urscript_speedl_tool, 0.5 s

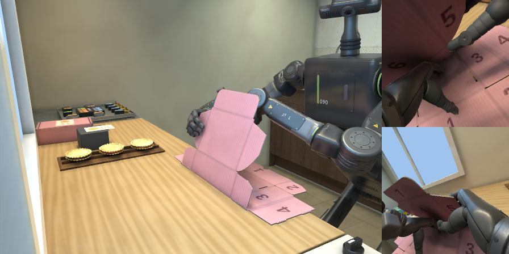R 51 252 969, 30 33 -89, -84 -35 -41, 41, tips 15 19 124, 21 75 125, 4 75 125, -13 75 122, -27 78 109. L 116 362 908, 6 100 5, 90 -8 43, 96, tips 15 12 123, 21 -106 124, 5 -116 124, -13 -107 122, -28 -104 102. Base. Camera 1223, -1 24 97, 100 3 0

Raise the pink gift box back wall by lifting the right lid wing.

speedl(in_tool([-0.004, 0.003, 0.004, 0.00, 0.00, 0.00]), a=5) # right
rq_move(145) # right
set_thumb([0.000, 0.000, 0.000]) # right
set_index([0.000, 0.000, 0.000]) # right
set_middle([-0.001, 0.002, -0.001]) # right
set_ring([0.002, 0.001, 0.000]) # right
set_little([0.000, 0.000, 0.000]) # right
speedl(in_tool([0.000, -0.002, 0.001, 0.00, 0.00, 0.00]), a=5) # left
rq_move(13) # left
set_thumb([0.000, 0.000, 0.000]) # left
set_index([0.000, 0.000, 0.000]) # left
set_middle([-0.001, 0.018, 0.000]) # left
set_ring([0.000, 0.000, 0.000]) # left
set_little([0.000, 0.000, 0.000]) # left
set_base([0.000, 0.000, 0.000])
